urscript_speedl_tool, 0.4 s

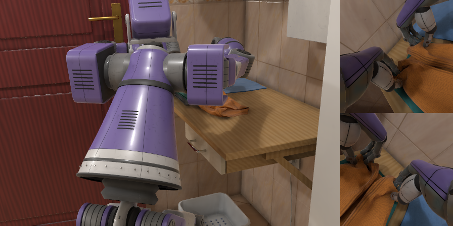R 139 428 1683, -4 100 6, -54 -7 84, 10, tips 15 36 123, 21 60 125, 4 61 125, -12 61 122. L 29 428 1640, 1 100 6, -13 6 -99, 11, tips 15 -34 124, 21 -59 125, 4 -61 125, -12 -61 121. Base. Camera 1268, -2 33 94, 100 5 0

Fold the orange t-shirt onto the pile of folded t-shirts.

speedl(in_tool([0.001, 0.010, -0.001, 0.09, 0.00, -0.01]), a=5) # right
rq_move(165) # right
set_thumb([-0.001, -0.027, 0.001]) # right
set_index([0.001, 0.022, -0.001]) # right
set_middle([0.000, 0.014, 0.000]) # right
set_ring([0.000, 0.013, 0.000]) # right
speedl(in_tool([-0.001, -0.005, -0.001, -0.09, -0.01, -0.02]), a=5) # left
rq_move(181) # left
set_thumb([-0.001, 0.010, 0.001]) # left
set_index([0.002, -0.023, 0.002]) # left
set_middle([0.000, -0.012, 0.000]) # left
set_ring([0.000, -0.012, 0.000]) # left
set_base([0.000, 0.000, 0.000])
